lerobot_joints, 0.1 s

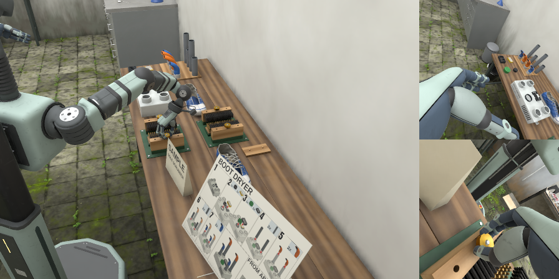R joints 106 22 18 53 72 -83 140, 460 -339 88, -2 -1 -100, -79 62 1, 19, tips 12 23 104, 19 52 105, 5 57 105, -9 36 47. L joints 153 77 73 106 72 -18 18, 479 312 449, 36 -84 -42, -77 -51 38, 81, tips 13 10 103, 18 -89 104, 3 -89 105, -11 -90 102. Torso joints 695. Base. Camera -664 -907 967, 77 25 -59, 32 -95 1
{"right_j1.pos": 105.8, "right_j2.pos": 21.7, "right_j3.pos": 17.8, "right_j4.pos": 53.2, "right_j5.pos": 71.6, "right_j6.pos": -83.1, "right_j7.pos": 140.3, "right_grip.pos": 23, "right_thumb_x.pos": 12.4, "right_thumb_y.pos": 22.8, "right_thumb_z.pos": 104.2, "right_index_x.pos": 19.1, "right_index_y.pos": 51.7, "right_index_z.pos": 104.8, "right_middle_x.pos": 5.4, "right_middle_y.pos": 56.8, "right_middle_z.pos": 105.2, "right_ring_x.pos": -9.1, "right_ring_y.pos": 36.0, "right_ring_z.pos": 46.9, "left_j1.pos": 152.8, "left_j2.pos": 77.4, "left_j3.pos": 73.4, "left_j4.pos": 105.6, "left_j5.pos": 72.1, "left_j6.pos": -18.4, "left_j7.pos": 18.1, "left_grip.pos": 100, "left_thumb_x.pos": 12.6, "left_thumb_y.pos": 10.3, "left_thumb_z.pos": 103.3, "left_index_x.pos": 17.7, "left_index_y.pos": -89.0, "left_index_z.pos": 104.3, "left_middle_x.pos": 3.4, "left_middle_y.pos": -89.5, "left_middle_z.pos": 105.3, "left_ring_x.pos": -10.6, "left_ring_y.pos": -90.1, "left_ring_z.pos": 102.1, "t1.pos": 694.6, "forward.pos": 0.0, "left.pos": 0.0, "turn_left.pos": 0.0}

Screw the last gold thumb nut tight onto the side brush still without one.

{"right_j1.pos": 105.9, "right_j2.pos": 22.1, "right_j3.pos": 18.5, "right_j4.pos": 53.2, "right_j5.pos": 72.0, "right_j6.pos": -82.6, "right_j7.pos": 140.4, "right_grip.pos": 5, "right_thumb_x.pos": 19.3, "right_thumb_y.pos": 48.5, "right_thumb_z.pos": 93.6, "right_index_x.pos": 17.7, "right_index_y.pos": 41.3, "right_index_z.pos": 100.5, "right_middle_x.pos": 4.5, "right_middle_y.pos": 41.9, "right_middle_z.pos": 98.8, "right_ring_x.pos": -9.1, "right_ring_y.pos": 36.1, "right_ring_z.pos": 46.8, "left_j1.pos": 152.8, "left_j2.pos": 77.4, "left_j3.pos": 73.4, "left_j4.pos": 105.7, "left_j5.pos": 72.1, "left_j6.pos": -18.4, "left_j7.pos": 18.1, "left_grip.pos": 100, "left_thumb_x.pos": 12.6, "left_thumb_y.pos": 10.3, "left_thumb_z.pos": 103.3, "left_index_x.pos": 17.8, "left_index_y.pos": -89.0, "left_index_z.pos": 104.3, "left_middle_x.pos": 3.4, "left_middle_y.pos": -89.5, "left_middle_z.pos": 105.3, "left_ring_x.pos": -10.6, "left_ring_y.pos": -90.1, "left_ring_z.pos": 102.1, "t1.pos": 694.7, "forward.pos": 0.0, "left.pos": -0.2, "turn_left.pos": 0.0}
